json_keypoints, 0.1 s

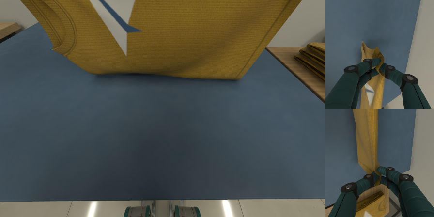R 435 -213 237, 53 1 -85, 85 0 53, 0, tips 0 -9 145, 12 3 147, -12 4 146. L 436 222 236, 53 1 -85, 85 1 53, 0, tips 0 8 145, 12 -5 146, -12 -6 146. Base. Head 0 55. Camera 180 0 228, 57 0 -82, 0 -100 0
{"right": {"points": [371.7, -214.1, 338.9, 426.7, -212.9, 231.8, 443.7, -212.9, 242.4], "thumb": [0.0, -8.6, 145.2], "index": [11.5, 2.9, 146.6], "middle": [-11.5, 4.1, 146.4]}, "left": {"points": [372.4, 221.2, 337.7, 444.6, 222.5, 241.3, 427.6, 222.4, 230.7], "thumb": [0.0, 7.5, 145.1], "index": [11.5, -5.3, 146.0], "middle": [-11.5, -6.2, 146.2]}, "base": [0.0, 0.0, 0.000], "head": [0.000, 0.960]}

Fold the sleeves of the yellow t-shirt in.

{"right": {"points": [358.4, -214.0, 322.5, 410.3, -212.7, 213.8, 427.6, -212.7, 223.9], "thumb": [0.0, 20.7, 126.7], "index": [11.5, -20.7, 132.9], "middle": [-11.5, -18.2, 133.1]}, "left": {"points": [359.2, 221.2, 321.5, 428.0, 222.5, 222.7, 410.7, 222.3, 212.7], "thumb": [0.0, -21.1, 126.9], "index": [11.5, 17.2, 134.1], "middle": [-11.5, 16.6, 133.9]}}
